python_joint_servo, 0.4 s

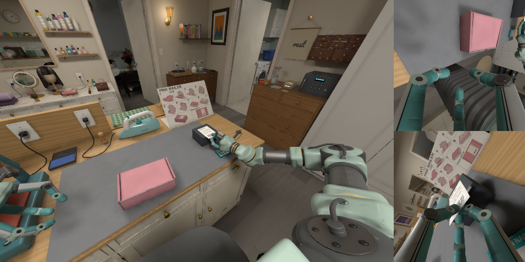R joints 49 74 -77 107 -31 -35 -53, 598 -404 948, 98 13 -18, -17 -2 -98, 0, tips 0 -9 146, 6 3 147, -6 4 146. L joints 103 67 -97 114 -81 80 -42, 420 226 1044, 0 -57 -82, 49 -71 50, 44, tips 0 30 147, 26 -15 147, -26 -15 147. Torso joints 363. Base. Head -27 35. Camera 103 -41 1415, 73 -37 -58, -45 -89 0
right.servo_j([0.851, 1.288, -1.351, 1.869, -0.533, -0.604, -0.928])
right.gripper.move(0.000)
right.move_thumb(0.000, -0.009, 0.146)
right.move_index(0.006, 0.003, 0.147)
right.move_middle(-0.006, 0.004, 0.146)
left.servo_j([1.803, 1.178, -1.692, 1.991, -1.411, 1.401, -0.727])
left.gripper.move(0.044)
left.move_thumb(0.000, 0.030, 0.147)
left.move_index(0.026, -0.015, 0.147)
left.move_middle(-0.026, -0.015, 0.147)
torso.move(0.363)
base.move(0.000, 0.000, 0.000)
head.move(-0.472, 0.611)

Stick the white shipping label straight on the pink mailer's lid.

right.servo_j([0.910, 1.315, -1.362, 1.910, -0.431, -0.595, -1.012])
right.move_thumb(0.000, -0.001, 0.143)
right.move_index(-0.005, -0.003, 0.140)
right.move_middle(0.002, -0.001, 0.141)
left.servo_j([1.803, 1.179, -1.692, 1.992, -1.411, 1.401, -0.727])
left.gripper.move(0.045)
